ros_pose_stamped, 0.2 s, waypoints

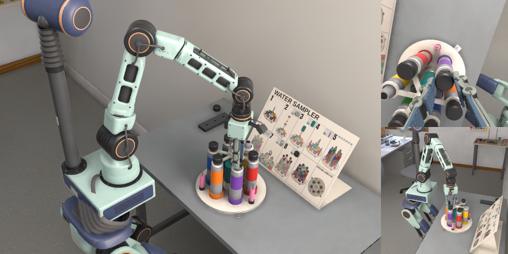R 356 -244 208, 0 0 -100, -88 -48 0, 35. Base. Camera -561 -1100 1264, 51 62 -59, 77 -64 0
pose: {position: {x: 0.3559, y: -0.2438, z: 0.2081}, orientation: {x: 0.860, y: -0.511, z: 0.001, w: 0.000}}
gripper: {position: 0.0345}
base: {forward: 0.0000, left: 0.0000, turn_left: 0.000}

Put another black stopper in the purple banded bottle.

pose: {position: {x: 0.3559, y: -0.2438, z: 0.2041}, orientation: {x: 0.860, y: -0.511, z: 0.002, w: 0.000}}
gripper: {position: 0.0003}
base: {forward: 0.0000, left: -0.0001, turn_left: 0.000}
